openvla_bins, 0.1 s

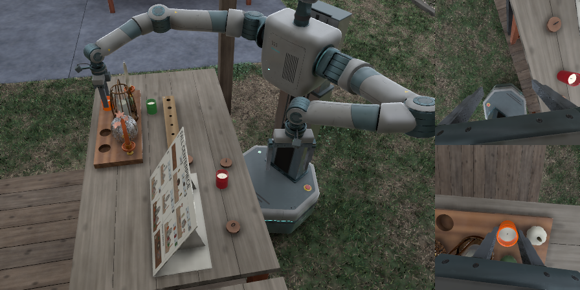R -542 -213 1642, -1 72 69, -11 -69 71, 49. L 256 78 1241, -1 72 69, -100 0 -1, 128. Base. Camera 1065, 2 -72 -70

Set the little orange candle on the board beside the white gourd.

128 128 128 128 128 128 78 128 128 128 128 128 128 254 128 128 128
